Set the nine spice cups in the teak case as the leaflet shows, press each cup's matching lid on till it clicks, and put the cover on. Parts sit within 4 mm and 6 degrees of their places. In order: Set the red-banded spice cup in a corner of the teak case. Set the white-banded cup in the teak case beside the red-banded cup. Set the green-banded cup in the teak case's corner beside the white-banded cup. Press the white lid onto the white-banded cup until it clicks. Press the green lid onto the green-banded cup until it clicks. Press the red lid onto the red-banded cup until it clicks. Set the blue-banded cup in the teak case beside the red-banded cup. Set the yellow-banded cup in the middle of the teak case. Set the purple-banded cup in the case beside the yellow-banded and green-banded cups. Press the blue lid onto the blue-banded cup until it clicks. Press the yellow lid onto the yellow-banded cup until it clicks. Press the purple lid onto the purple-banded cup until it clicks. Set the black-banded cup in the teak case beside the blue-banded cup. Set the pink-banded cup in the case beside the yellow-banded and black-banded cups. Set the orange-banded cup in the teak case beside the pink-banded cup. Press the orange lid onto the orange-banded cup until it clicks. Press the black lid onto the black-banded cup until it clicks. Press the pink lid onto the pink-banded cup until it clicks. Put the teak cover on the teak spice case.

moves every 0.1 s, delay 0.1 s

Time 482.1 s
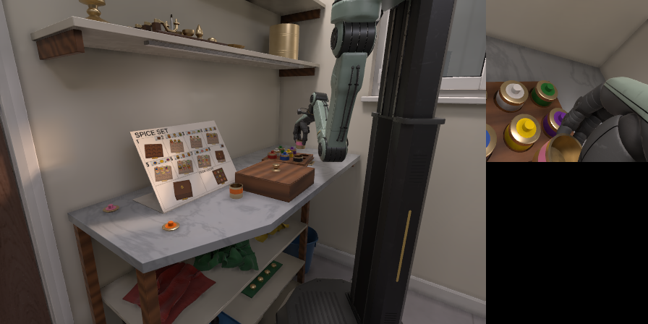C515 R580569608499600500476499597045t519523649i531586650m508587649r486551568e589558507

hold
hold
R500509500
R500519500
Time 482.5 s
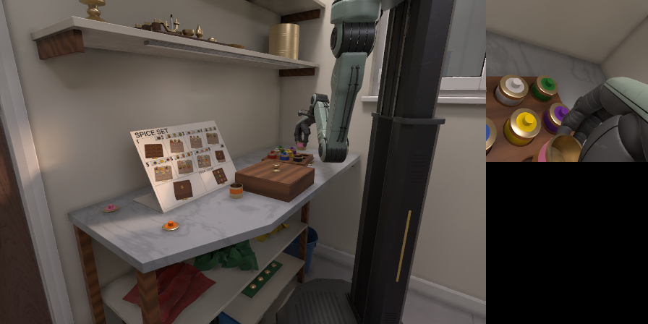C515 R581570608499600500477500597045t519523649i531586650m508587649r486551568e589558506

R500523500
R500522501
R500520500
R500516500
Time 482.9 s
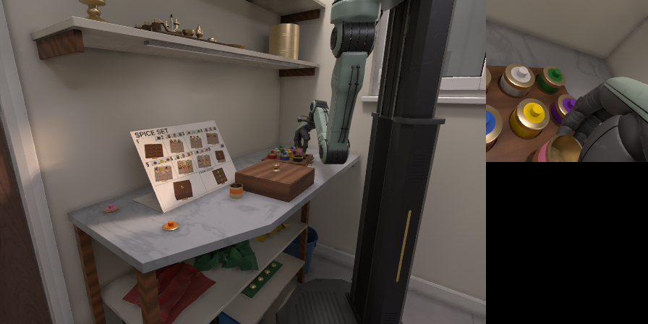C515 R581580608500600499477500597045t519523649i531586650m508587649r486551568e589559503

R500513500
R500511500
R500509499
R500507499
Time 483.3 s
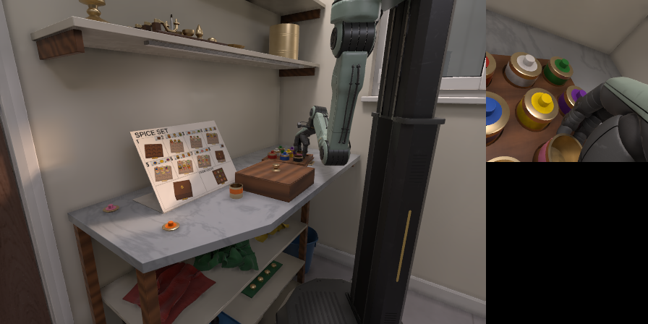C515 R581586608500600500477500597045t519523649i531586650m508587649r486551568e589560500

R500504500
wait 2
Rt500506499i500497500m500498500
R500501500t500501500i500501500m500500501
R500500500t500499500m500501500
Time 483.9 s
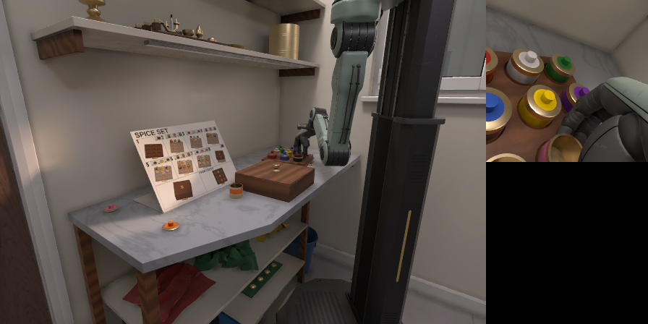C515 R581587608500600500477500597045t519522649i531586650m508587649r486551568e589560499

R500497500i500501500
R500487500500499500500t500499500i500501500m500501499
R500476500500498500500t500499500i500501500m500501500
R497473496500495500500t500495500i500505500m500505500r500500501
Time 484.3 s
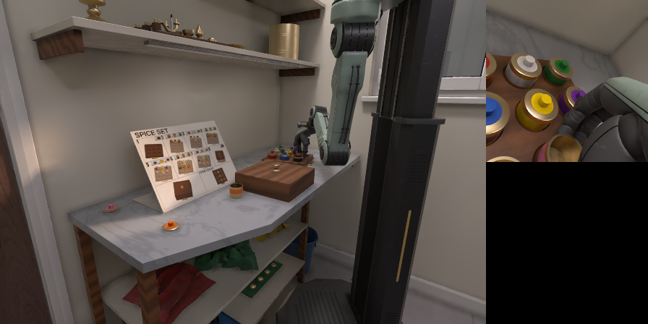C515 R581584608500600500476500597048t519521649i531588650m508588649r486551568e589560500

R491475491500492500500t500493500i500509500m500509500r500498505
R480481480500489500500t501490500i500512500m500511500r500499506
R468486469499487500500t501494500m500508500r500499506
R461489461499486500500r500499506
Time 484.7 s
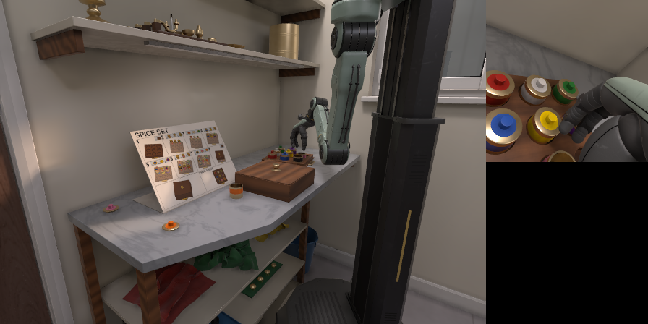C515 R575574602500600500463500593067t519513649i531598650m508598649r486550573e589559501

R457491457500485500500r500499505
R456494455500485500500m501501500r500499504
R456495454499486500500
R456496454499488501500
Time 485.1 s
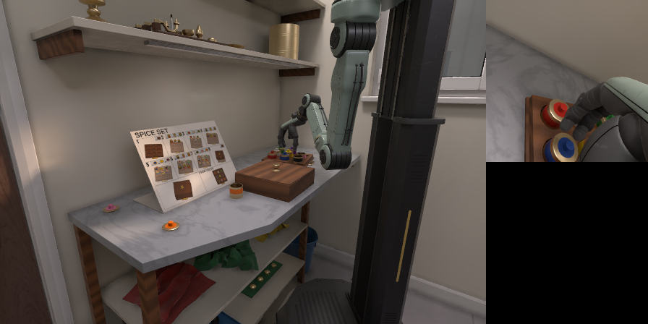C515 R556570583501600501444500583071t520511649i531601650m508601649r486549579e586561491

R456498454498489501500r500500501
R457500455498490501500
R458500456499492501500
R460501457499493501500
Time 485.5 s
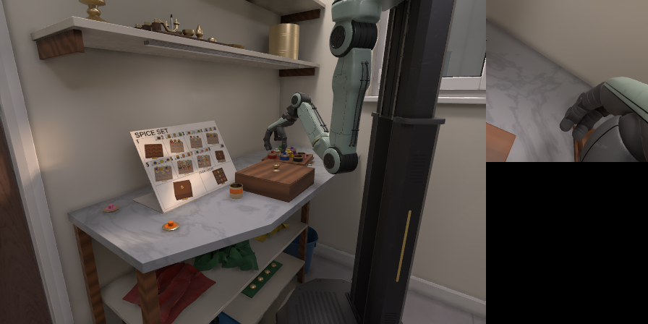C515 R537569563501600500432500573071t520511649i531601650m509601649r486549580e587561481

R463502459499494501500
R466502461499495501500
R467502462
R469502462499497501500
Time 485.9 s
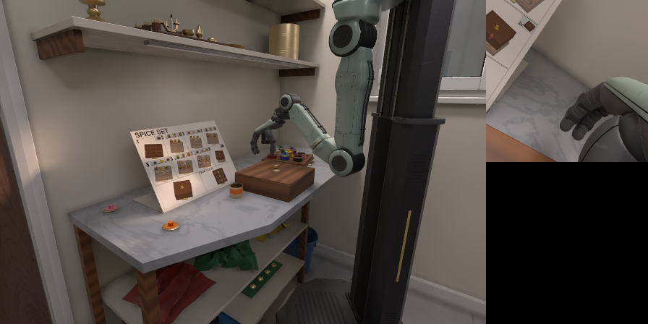C515 R519570544501600500426501567071t520511649i531601650m509601649r486549580e592561476

R472503461
R474502461
R476502462
R478502463500501501500
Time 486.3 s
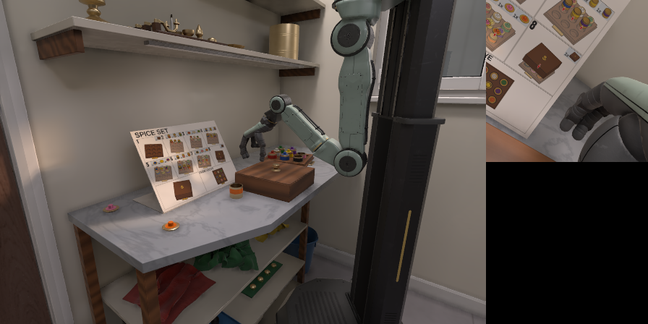C515 R507570527501600500425501566071t520511649i531601650m509601649r486549580e595561477

R480502462499503501500
R482501462499503501500
R484501462499504501500
R486502462499505500500
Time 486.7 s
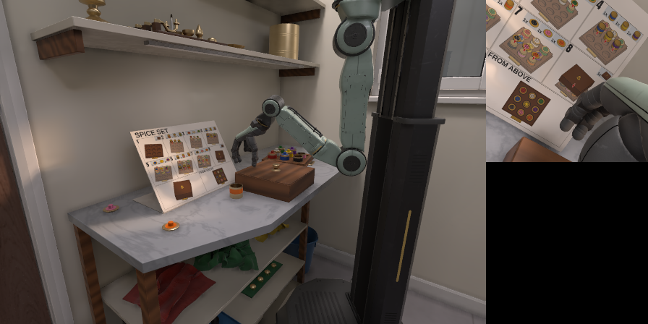C515 R500571513500600501428500569071t520511649i531601650m509601649r486549580e595561479

R487502462499506500500
R488505460499507500500
R487509459499507500500
R489512465499507500500
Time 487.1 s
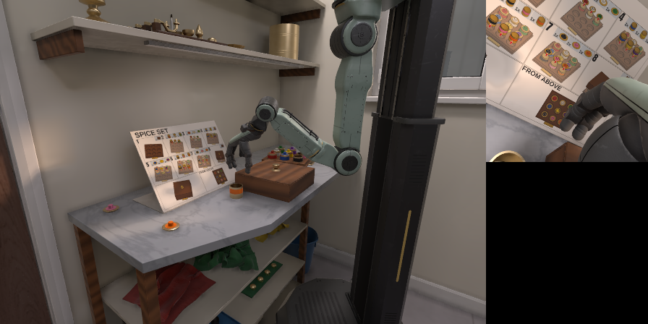C515 R494573495500600500435500576071t520511649i531601650m509601649r486549580e591561481

R492516476499506500500
R496515488499504500500
R499507496
hold
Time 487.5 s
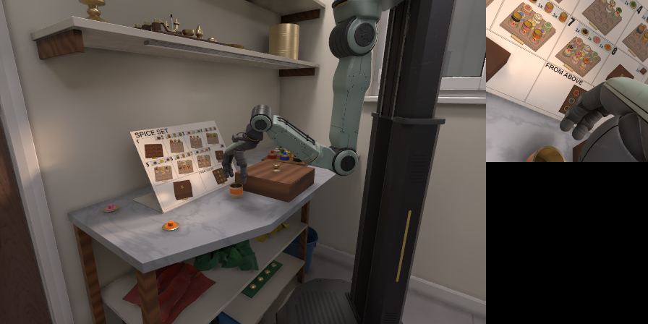C515 R491579486500600500442500581071t520511649i531601650m509601649r486549580e587561481

hold
hold
R500509500t500502500i500498500m500499500
R501518500500500499500t500505500i500494500m500495500
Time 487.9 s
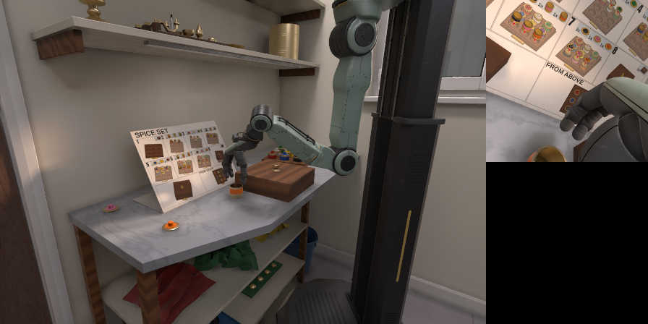C515 R491579486500600500442500581071t520511649i531601650m509601649r486549580e587561481

R501520500t500509500i500491500m500492500
R500518499t500511500i500489500m500489500
R500514499t500511500i500489500m500489500
R500509500t500510500i500495500m500490500
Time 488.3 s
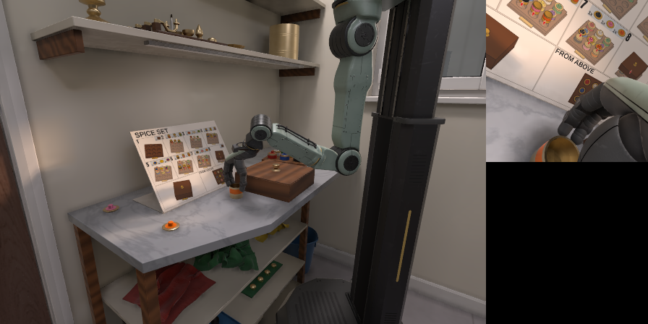C515 R491588486501600500442501581051t520521649i531590650m509591649r486549580e590561481

R500505500t500498500i500495500m500500501
Rt500501500i499499500m499500500r500500499
Rt500506499i499497500m500498499r500500497
R500498500t501512498i499496499m500495498r500500496
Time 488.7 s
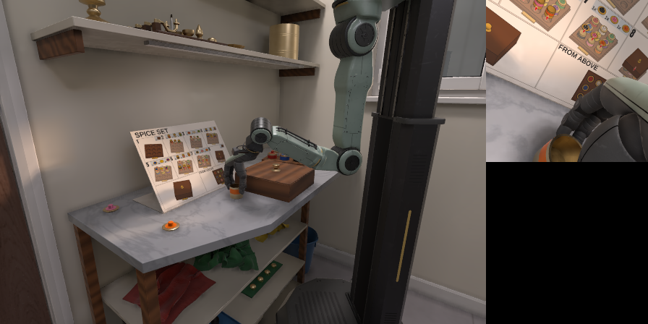C515 R491589486501600500442501581047t520522649i531587650m508589650r486549579e591561482

R500488500
R500476501t501512498i499493499m500493499r500500497
R500465501500499500500r500500497
R501459503500498500500r500500497
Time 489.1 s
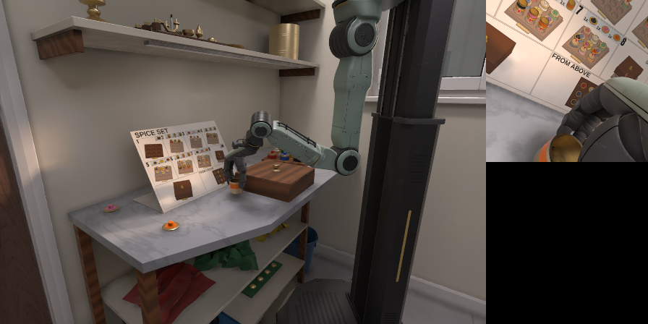C515 R492582486500600500441500581044t520524649i531586650m508588650r486549575e589561481

R504462516500497500500r500501497
R506470530500496500500r500501497
R509479539500495499500
R510487544500495499500r500501497
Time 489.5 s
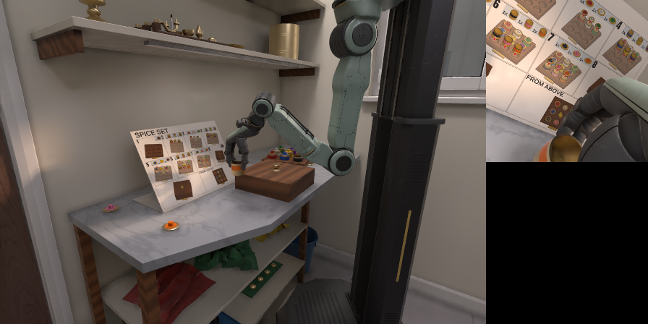C515 R493567495500600499437501578044t520524649i531586650m508587650r486550571e584561480

R510492545501496500500
R510495543501496500500
R510496542501496500500r500501498
R511497543
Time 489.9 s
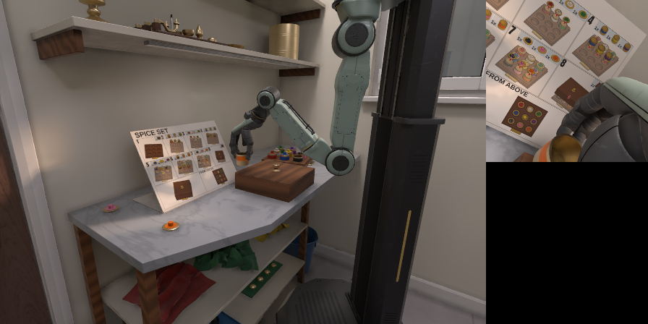C515 R498564514501600499431502573044t520524649i531586650m508587650r486550569e586561481

R513498544501499501500
R515499545
R518499546501501500500
R522499548501502500500
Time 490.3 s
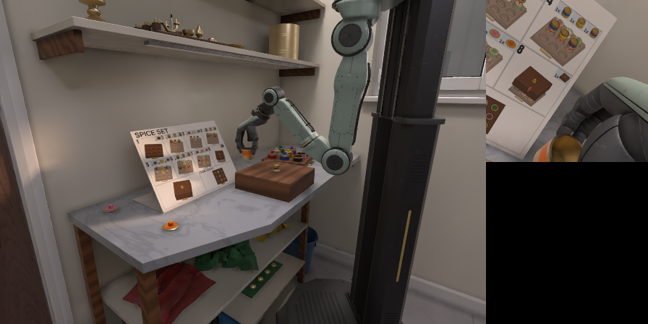C515 R505563534500600499430501571044t520524649i531586650m508587650r486551567e585561482

R526499549501505500500
R530499550501508499500
R535500550501510499500
R538500548501513500500
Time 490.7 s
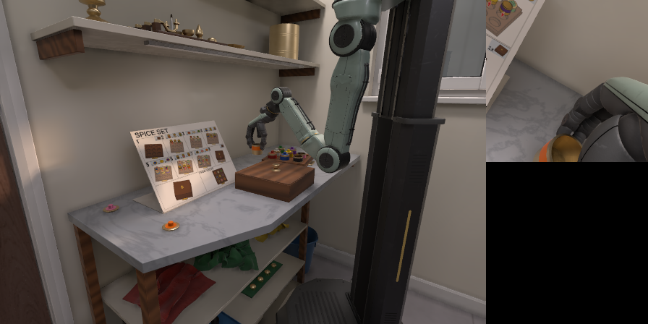C515 R517563556500600499436501577044t520524649i531586650m508587650r486551567e583561486

R541501546501515500500
R543502544501515499500
R543502543501515499500
R543502542501514499500
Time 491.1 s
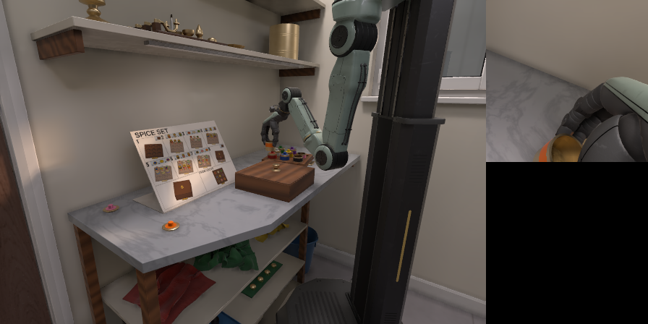C515 R538563578499600499456501590044t520524649i531586650m508587650r486551567e582561493

R544504542501512499500
R544504543501511499500
R544505542501509499500
R544505541501507499500
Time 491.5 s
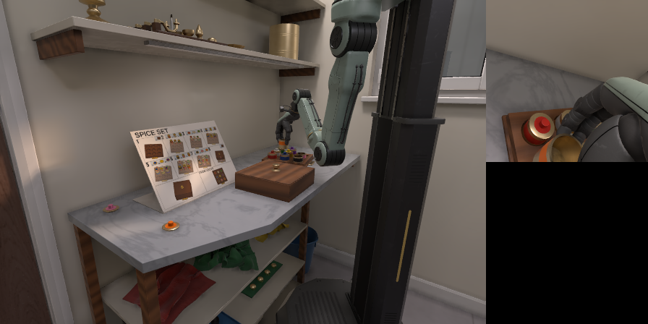C515 R558565596499600499471501596044t520524649i531586650m508587650r486551567e584559502

R545506541501505499500
R545507540
R543507539501502499500
R541507537
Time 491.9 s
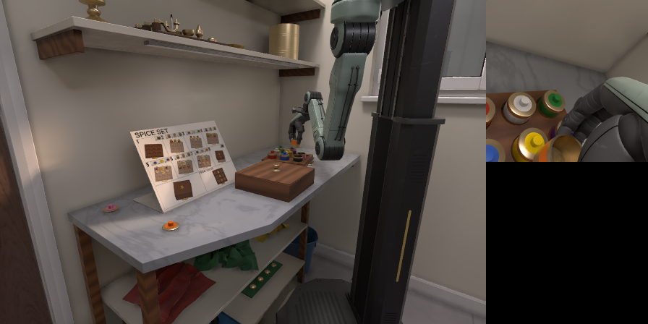C515 R578568614499600499475501597044t520524649i531586650m508587650r486551567e589556514

R533506530501502499500
R524504522
R513503512
hold
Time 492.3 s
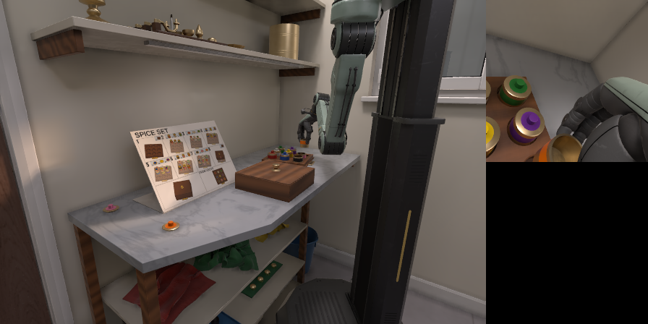C515 R589570624500600499477501597044t520524649i531586650m508587650r486551567e592553520

R499500500
hold
hold
hold
R499509500
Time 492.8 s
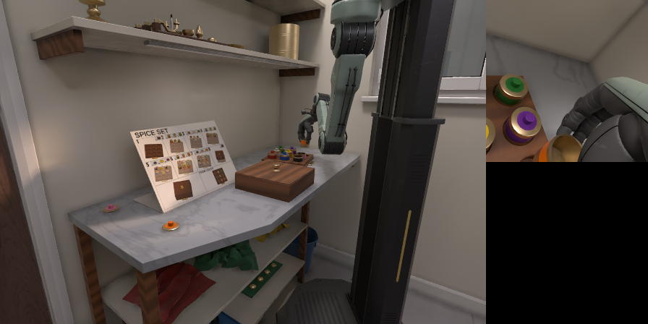C515 R590570624500600500477500597044t520524649i531586650m508587650r486551567e592553521

R499519500
R499523500
R499522500
R500520500
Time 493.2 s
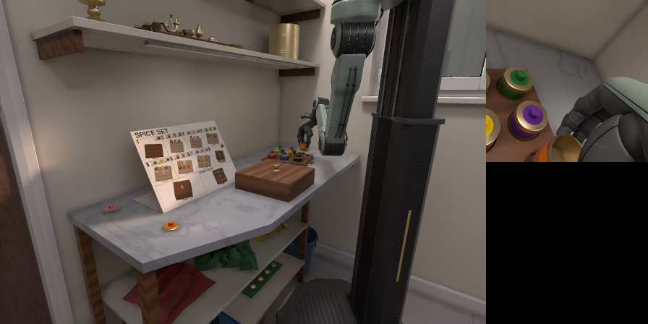C515 R589577624500600500477500597044t520524649i531586650m508587650r486551567e592554518

R500516500
R500512500
R500511500
R500510500
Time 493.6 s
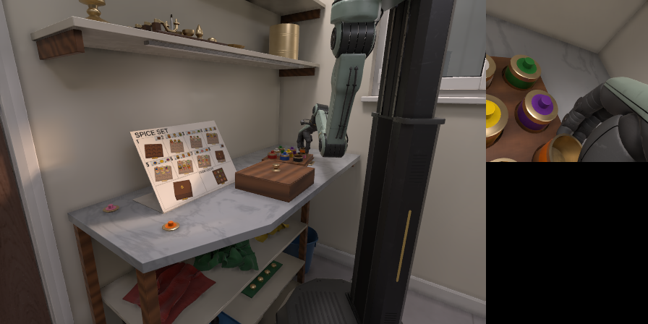C515 R589585624500600500477500597044t520524649i531586650m508587650r486551567e592555515

R500508499
R500504499
hold
hold
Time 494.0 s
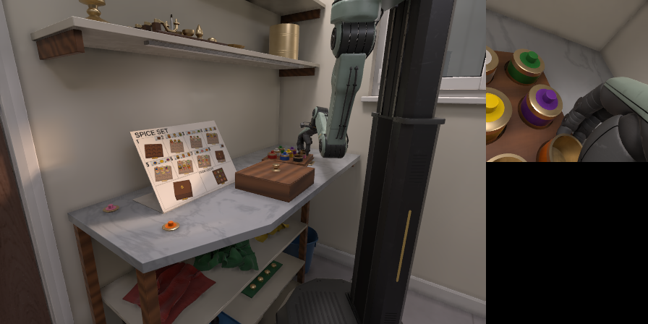C515 R589587624500600500477500597044t520523649i531586650m508587650r486551567e591556514

R500502500t500506499i500497499m500497499
R500501500t500501500i500500501m500500501
R500500500t500499500i500501500m500501500
R500497500i500501500m500501500
R500486500t500499500i500501499m500501499
R499476499500499500500t500499500i500502500m500501500
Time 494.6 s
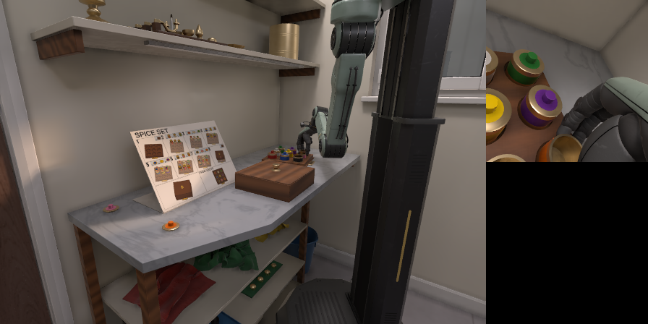C515 R589586624500600500477500597048t520521649i531587650m508589650r486551567e591556515

R495475493500497500500t500495500i500505500m500505500r500500501
R490479486499495500500t500495500i500507500m500506500r500498506
R479484473499493500500t500497500r500499506
R470489461500492500500r500499506
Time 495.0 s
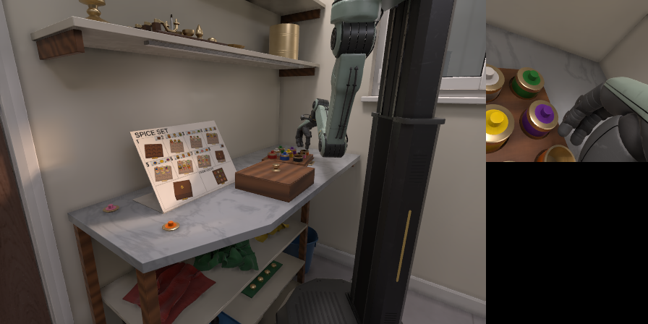C515 R586576620500600500472500596057t519517649i531593650m508594650r486550571e591555516

R464492452500492500500r500499506
R462492449499492501500r500499506
R461494449499492501500
R461495449499491500500
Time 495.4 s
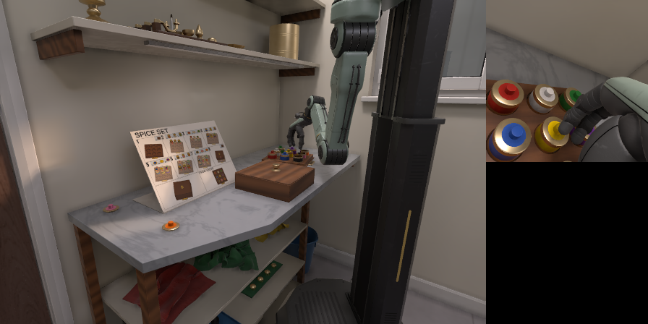C515 R570572599500600501461499592059t519517649i531595650m508595650r486549578e588559502

R462496448498488500500
R462496449498485501500
R461496448499483501500r500499501
R461497448499481501500
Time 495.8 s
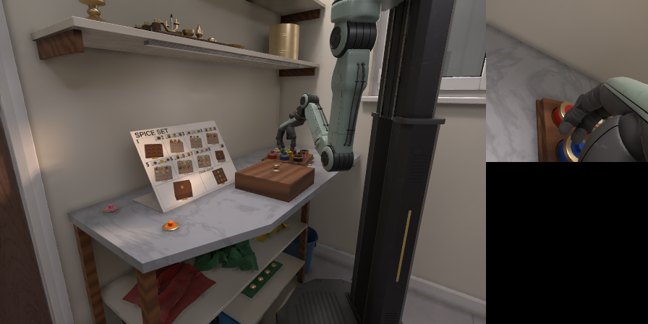C515 R553570577501600501444500583059t519517649i531595650m508595650r486549579e587561487

R462498449499478501500
R461499448499476501500
R461499448499475501500
R461499448498474501500
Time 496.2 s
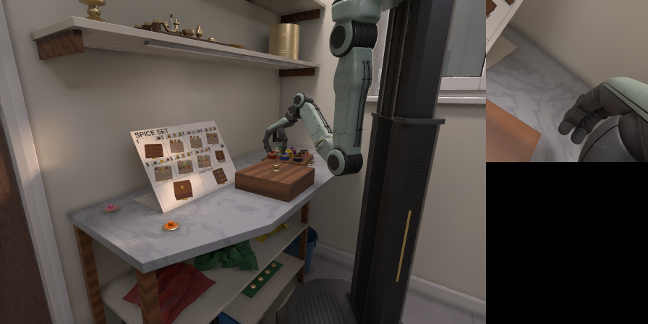C515 R534569552501600501417500556059t519517649i531595650m508595650r486548580e590561475

R462499448498472500500
R462500449499471501500
R461501448499472501500
R461502448498474501500
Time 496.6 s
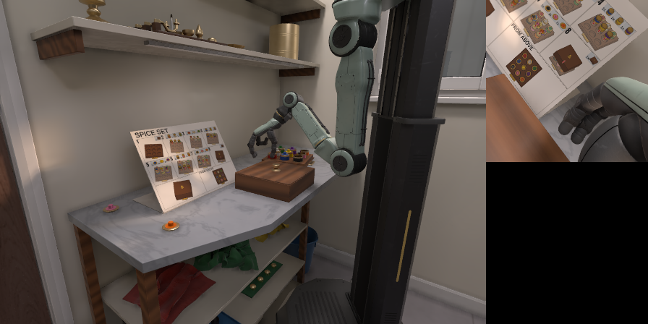C515 R519569532501600501403501522059t519517649i531595650m508595650r486548580e592561475

R463502450498477501500
R465503452498481501500
R465503452499483501500
R465504452499485501500
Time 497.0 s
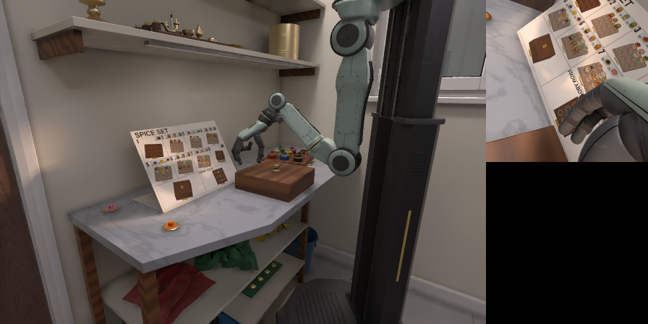C515 R503570511502600501401502490059t519517649i531595650m508595650r486548580e591561479

R465505452498488502500
R464506451498490502500
R463506450499491501500
R463507449499494501500
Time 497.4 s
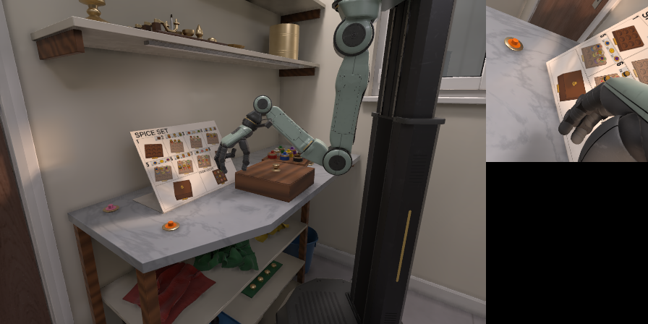C515 R487572490501600501404502473059t519517649i531595650m508595650r486548580e585561482

R462508448498496501500
R463509447
R463509447499501501500
R463510447
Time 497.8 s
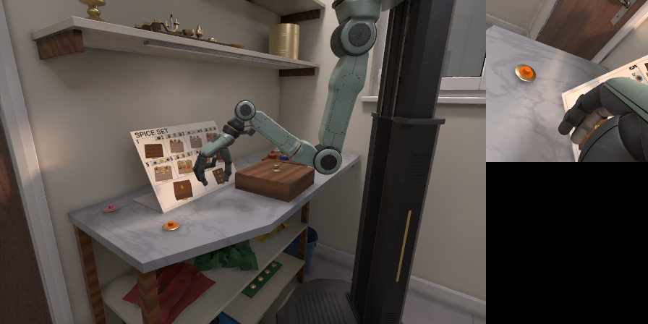C515 R471576467502600501405502468059t519517649i531595650m508595650r486548580e573560481

R463510447499503502500
R463510448499503502500
R464511449499503501500
R465511450499503501500
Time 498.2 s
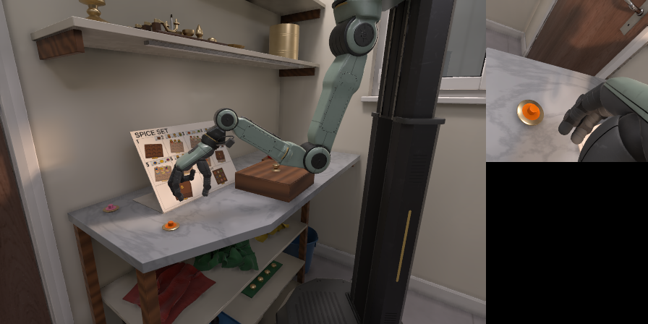C515 R453581442502600501404502473059t519517649i531595650m508595650r486548580e557556473

R470510458499503502500
R478508469500503502500
R487506481500503501500
hold
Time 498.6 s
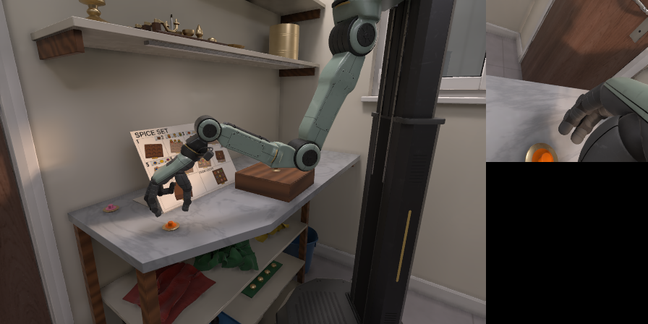C515 R443584429501600501403502476059t519517649i531595650m508595650r486548580e549553468

hold
R500500500499500501500
hold
R500502500t500504500i500496500m500496500
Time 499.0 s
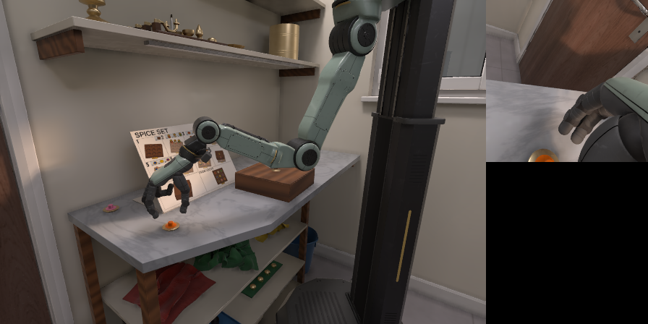C515 R443585428501600500403501477059t519517649i531595650m508595650r486548580e548552467

R500504500t500505500i500495500m500495500
R500506500t500505500i500495500m500495500
R499507499t500504500i500494500m500495500
R499508499t500504500i500494500m500495500
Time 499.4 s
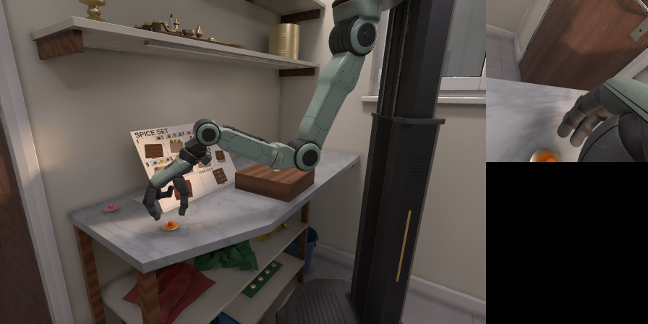C515 R443587428501600500403501477049t520522649i531590650m508590650r486548580e549553467

R500508500t500504500i500494500m500495500
R501508500t500504500i500494500m500495500
R500508500t500504500i500494500m500495500
R500508500t500504500i500494500m500495500
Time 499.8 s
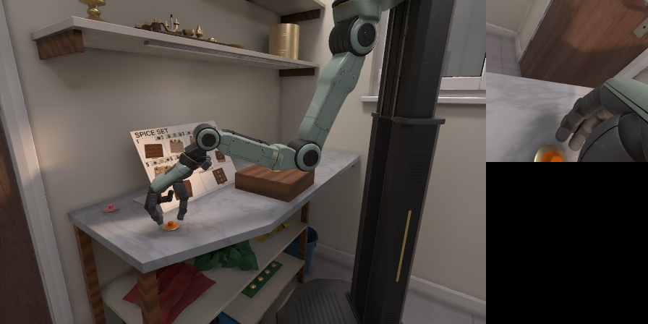C515 R442590427501600500403501477038t520526649i531582650m508584650r486548580e549553467

R500507500t500505500i500494500m500495500
R500506500t500505500i500494500m500495500
R500505500t500505500i500494500m500495500
Rt500505500i500494500m500495500
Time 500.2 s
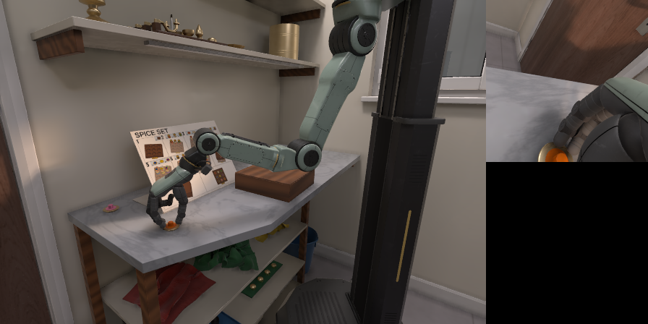C515 R442593427500600500403500477026t520532649i531575650m508577650r486548580e550553467

R501503501t499505500i500494500m500495500
Rt499505500i499493500m500494500
Rt499506500i499492499m500494500
Rt500501500i499490499m500494500
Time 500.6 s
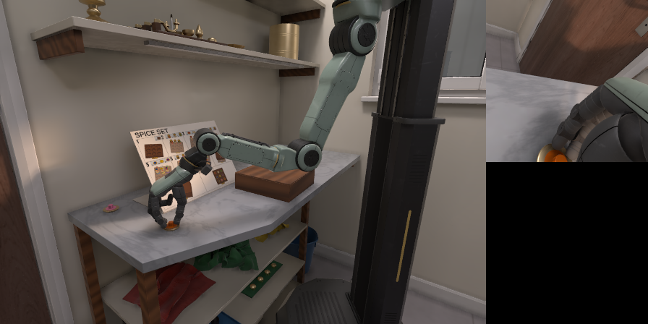C515 R442593427500600500403500477017t519535649i531572652m508571650r486548580e550553467

Rt500501499m500494499
Rm500494500
R502504500t501508498i499493497m500499499r500500499
R503499501500501499500t501512498i498491497m500499499r500501497
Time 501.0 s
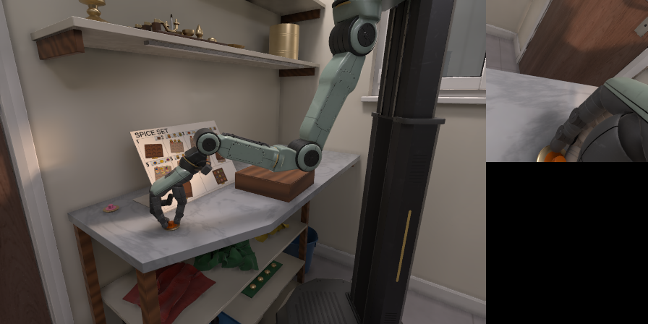C515 R442593427499600500403499478013t519534649i532568652m508564650r486548580e550553467

R503490502500503499500t502516497i497490496m500498498r500500496
R506482511500504500500m499496498
R513482525501505500500t501512497i498493497m499495497r500500497
R521485539500506500500t501511497r500500497
